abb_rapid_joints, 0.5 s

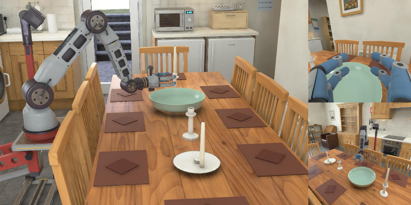R joints -26 38 121 0 -70 90, 949 309 223, 90 43 0, 43 -90 -1, 50, tips 19 -33 147, 18 33 147, -18 33 146, -18 -33 147. Torso joints 344. Base. Camera 759 -1621 741, 5 95 -32, 100 -6 -2
MoveAbsJ [-25.6,38.4,121.1,0.0,-69.5,90.3], vmax, fine, tool0;
g_MoveTo 49.9;
Set_thumb [18.5,-33.1,146.6];
Set_index [18.4,32.8,146.5];
Set_middle [-18.4,33.1,146.3];
Set_ring [-18.4,-32.9,146.6];
Set_torso [344.1];
Set_base [0.0,0.0,0.0];

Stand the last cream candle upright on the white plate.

MoveAbsJ [-35.4,42.8,106.9,-0.3,-59.4,90.4], vmax, fine, tool0;
g_MoveTo 50.0;
Set_thumb [18.5,-32.5,146.6];
Set_index [18.4,32.9,146.5];
Set_middle [-18.4,33.3,146.3];
Set_ring [-18.4,-33.0,146.5];
Set_base [0.0,-0.1,0.0];
